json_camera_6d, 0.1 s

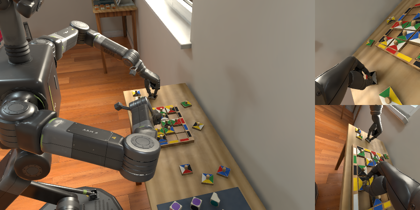R -40 108 1123, 1 81 58, 30 -56 77, 3, tips 15 34 124, 16 60 126, 7 45 65, -10 42 57, -22 41 52. L -26 -63 1374, 1 81 58, -100 -1 3, 1, tips 15 -35 125, 16 -58 127, 6 -43 74, -10 -40 66, -21 -39 59. Base. Camera 781, -1 -81 -58
{"right": {"position": [-0.040, 0.108, 1.123], "rotation": [-0.953, -0.170, 0.252, 0.303, -0.559, 0.771], "gripper": 0.003, "thumb": [0.015, 0.034, 0.124], "index": [0.016, 0.060, 0.126], "middle": [0.007, 0.045, 0.065], "ring": [-0.010, 0.042, 0.057], "little": [-0.022, 0.041, 0.052]}, "left": {"position": [-0.026, -0.063, 1.374], "rotation": [-0.034, 0.582, -0.813, -0.999, -0.011, 0.034], "gripper": 0.001, "thumb": [0.015, -0.035, 0.125], "index": [0.016, -0.058, 0.127], "middle": [0.006, -0.043, 0.074], "ring": [-0.010, -0.040, 0.066], "little": [-0.021, -0.039, 0.059]}, "base": [0.000, 0.000, 0.000]}

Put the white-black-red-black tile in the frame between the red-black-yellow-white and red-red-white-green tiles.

{"right": {"position": [-0.039, 0.104, 1.120], "rotation": [-0.953, -0.169, 0.252, 0.304, -0.559, 0.772], "gripper": 0.006, "thumb": [0.015, 0.032, 0.124], "index": [0.016, 0.062, 0.126], "middle": [0.007, 0.045, 0.064], "ring": [-0.010, 0.043, 0.057], "little": [-0.021, 0.041, 0.052]}, "left": {"position": [-0.027, -0.067, 1.372], "rotation": [-0.033, 0.582, -0.813, -0.999, -0.011, 0.033], "gripper": 0.000, "thumb": [0.016, -0.043, 0.123], "index": [0.017, -0.050, 0.123], "middle": [0.006, -0.043, 0.071], "ring": [-0.010, -0.040, 0.063], "little": [-0.021, -0.039, 0.057]}, "base": [0.000, 0.000, 0.000]}
